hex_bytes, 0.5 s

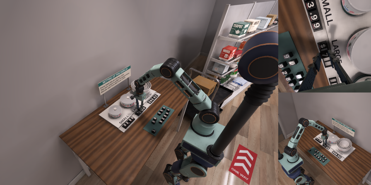R 10 871 871, 0 100 0, -80 0 60, 29. Base. Camera 944, 0 62 78, 100 -1 0

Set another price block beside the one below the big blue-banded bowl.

80280192280281D7E2D0E800800800
